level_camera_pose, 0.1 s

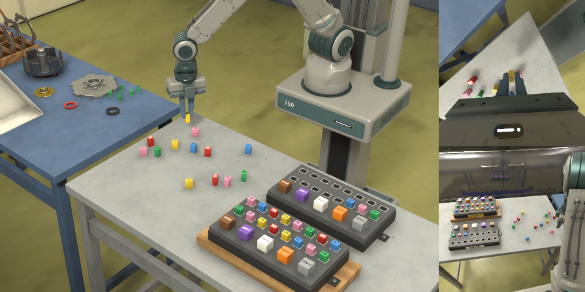R -98 1033 1683, 0 100 -1, 95 0 31, 12. Camera 1107, 0 57 82, 100 0 0
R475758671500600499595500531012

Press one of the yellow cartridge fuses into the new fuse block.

R486756661500600499593500536000
